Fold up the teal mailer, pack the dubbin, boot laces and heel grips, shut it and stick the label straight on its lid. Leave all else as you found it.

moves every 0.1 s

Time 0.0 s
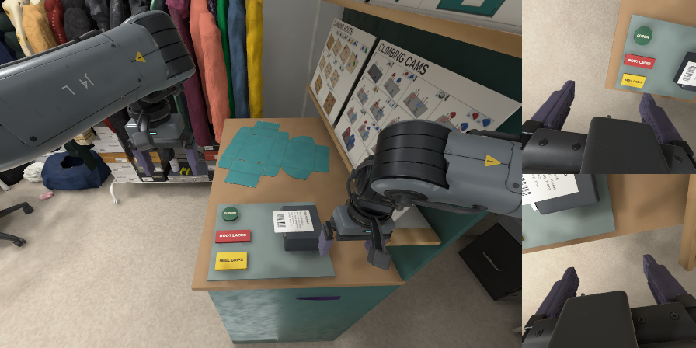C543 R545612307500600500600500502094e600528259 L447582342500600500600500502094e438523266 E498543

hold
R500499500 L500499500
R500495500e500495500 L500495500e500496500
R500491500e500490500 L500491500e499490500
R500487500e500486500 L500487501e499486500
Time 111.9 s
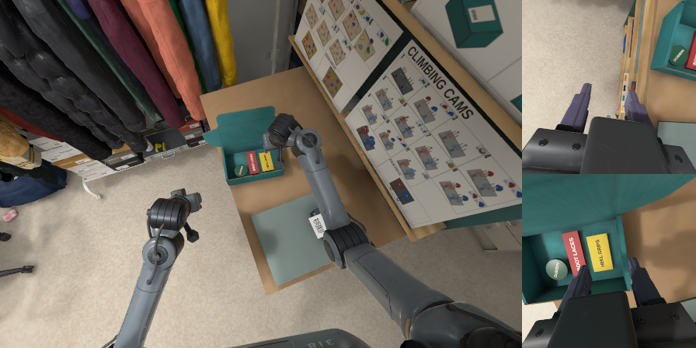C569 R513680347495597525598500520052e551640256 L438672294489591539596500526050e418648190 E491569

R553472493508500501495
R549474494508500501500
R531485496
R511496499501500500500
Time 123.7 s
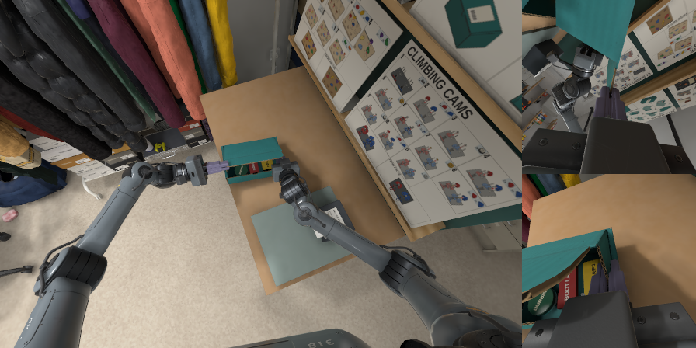C569 R516692344484551584599504516006e587645238 L470665323598500519488425564002e397625241 E491569

hold
hold
hold
hold
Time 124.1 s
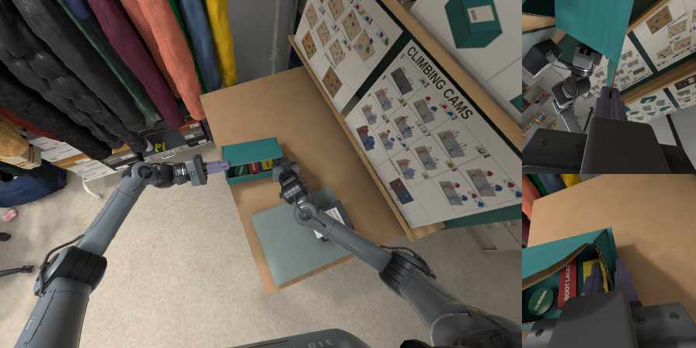C569 R516692344484551584599504516024e587645238 L470665323598500519488424564002e396625241 E491569

R499499500500500500500
hold
hold
R501498498
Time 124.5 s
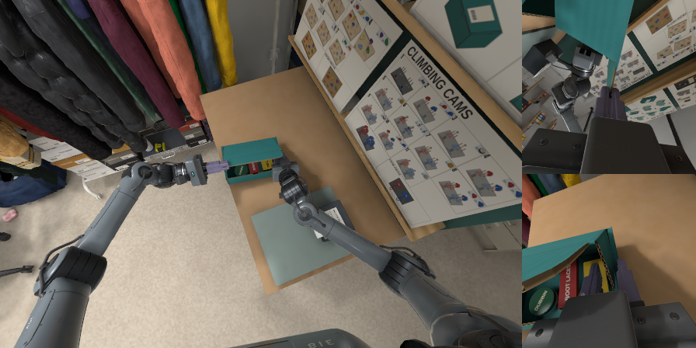C569 R516692344484551584599504516024e587645238 L470665323598500519487424564002e396625241 E491569

R503493488
R507485477499501499500
R514475470496502496500
R522466475492505491490
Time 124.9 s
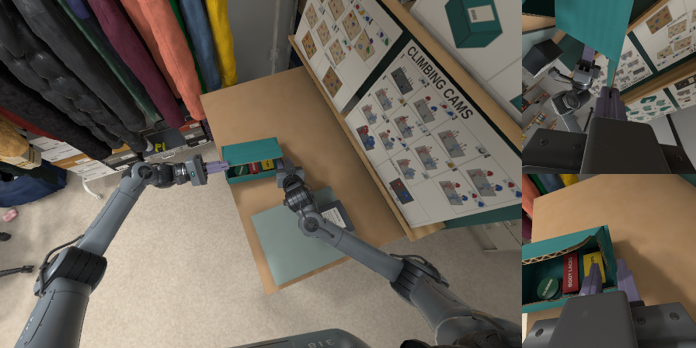C569 R519685336486554583599502515024e593644234 L470665323598500519488424564002e396625241 E491569

R530465494486508484500
R530468512483507480485 L500503498501500500500
R516475520486497478500 L502511492508500502500
R499485521490486479500 L504522485515499503500
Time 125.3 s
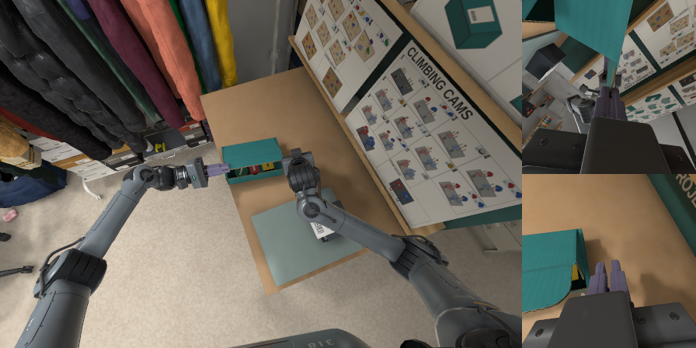C569 R529671338508571570595474516008e593640246 L471668320598500519489419557002e396626240 E491569

R485494518494477482500 L508530480519497504500
R477499517497473485500 L512533479521494505500e499515475
R474502515498471486500 L516535479522492506500
R474502515499470487503 L518535482521490507500
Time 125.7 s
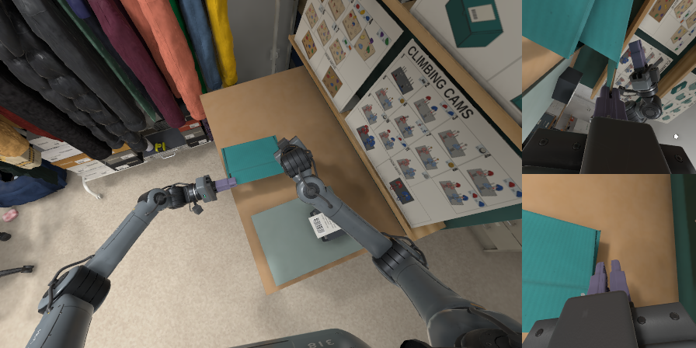C569 R519670346497574567572456553008e584643246 L476682312596500529492404527002e397631231 E491569

R474502515499470488503 L521533486519489507500
R473503514499470488503 L522530488516489506500
R473502515499470488503 L522522492511489505500
R474502514499471487495 L521510495505489503500
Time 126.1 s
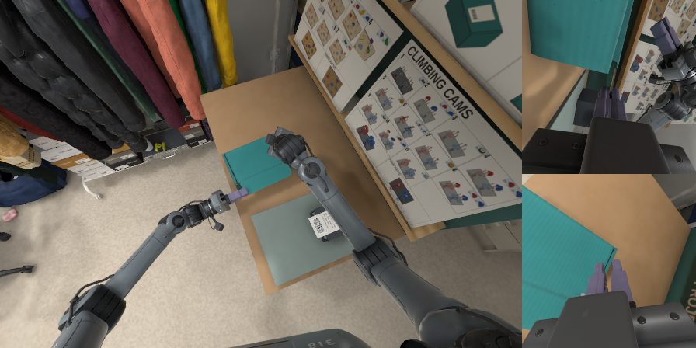C569 R508672353482578560532447578005e571645247 L486693307590500545498400505002e403640220 E491569

R474502514499471487500 L519490498495489497500
R474502513498471487495 L516474500486489491500
R474502513498471488500 L511464504481491488500
R475502513498470488500 L506461507480492486500e503504478
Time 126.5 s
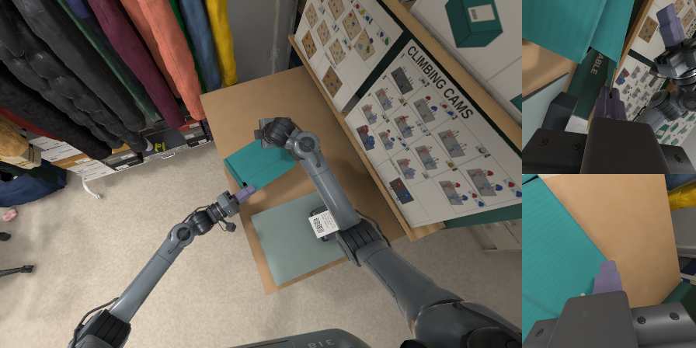C569 R496673359474583548485447583000e560640258 L492682308582501558483405526002e406644206 E491569

R475504514499470487500 L501463510481494485500
R476510513499472488500 L497469511484496487500
R481528511499479491500 L497482507491498492500
R487540508499487494500
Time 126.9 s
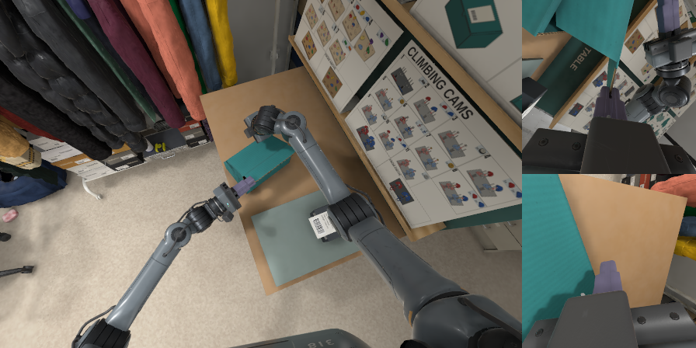C569 R487682364472589537447454571000e553630272 L491671312578500562467415542002e407645202 E491569

R496529503 L501500499
R500509501500499500500
R501501500
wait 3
L501500500
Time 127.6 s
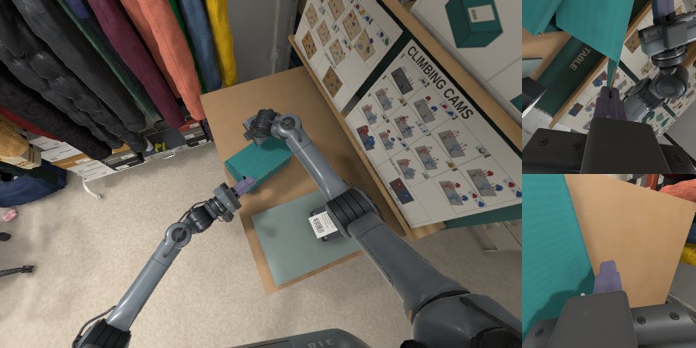C569 R486686365472589535445455570000e552627274 L491671311578500562467415542002e407645202 E491569

L502500500
hold
hold
L500500500
hold
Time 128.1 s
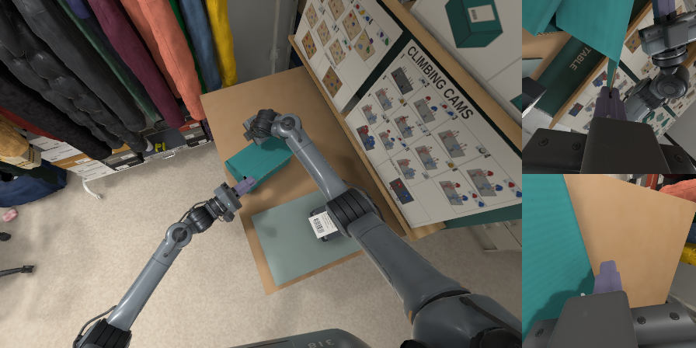C569 R486686365472589536445455570000e552627274 L492671311578500562467415542002e408645202 E491569

R500510501
R500525503
R501528503 L501502499505500504500
R501520501 L502506498512500510500
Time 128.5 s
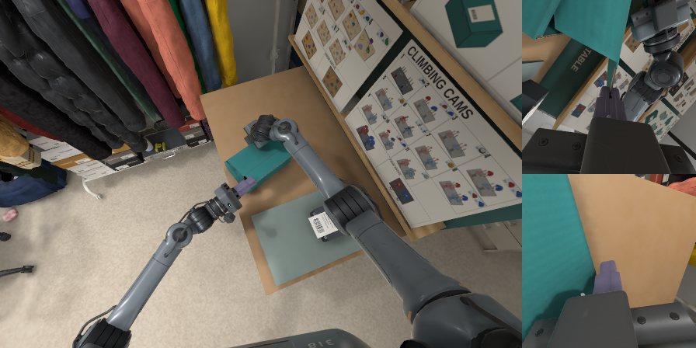C569 R486695366472589535445455570000e550626275 L492672311578500562471412537002e407645202 E491569

R501511499 L502509498518500514500
R501505499 L501512498523500518500
L501513499525500520500
L500513500525500521500
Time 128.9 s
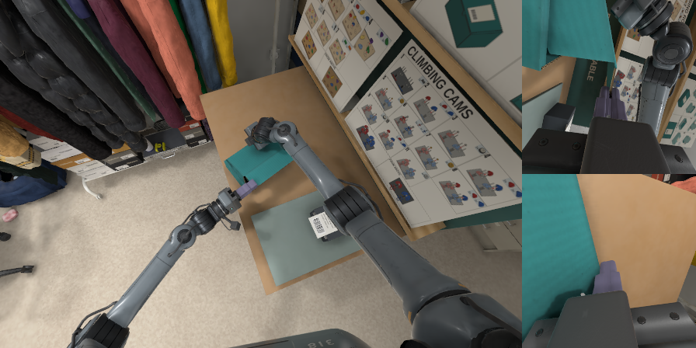C569 R487697366472589536445454570000e550626275 L493677310579499562496400504002e406644204 E491569

L498513501525499521500
L497512503526499521500
L497512505526499521500e494495513
L496511506525499521500
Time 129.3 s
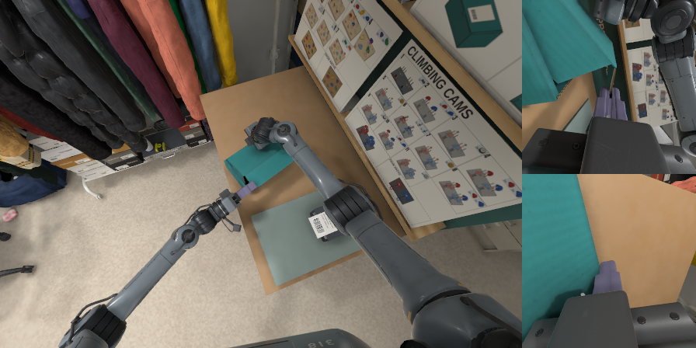C569 R487697366472589536445454570000e550626275 L492682311579500562526409466002e404643209 E491569

L495511507525499521500
L494510508525499520500
L494508508524499519500
R500500499 L494507509523499519500
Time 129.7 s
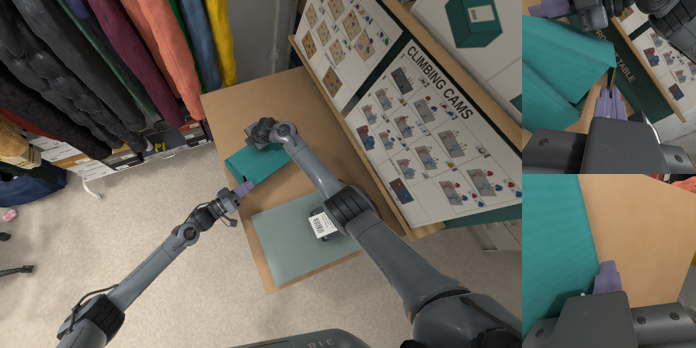C569 R487697366472589536445454570000e550626275 L489687314579500561548439437002e403641215 E491569

L494506508520499517500
L495504507517499515500
L498501503506500505500
L503498497490500492500
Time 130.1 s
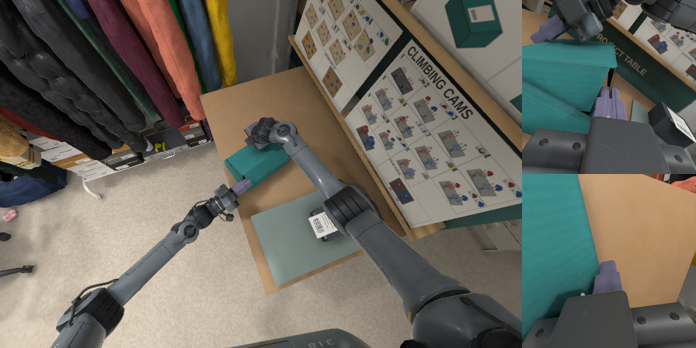C569 R487698366472589536445454570000e550626275 L488688316579500561556459428002e402640218 E491569

L507495492478499483500
L509492490473499479500
L507490491472500478500
L506489493473501478528e501503488
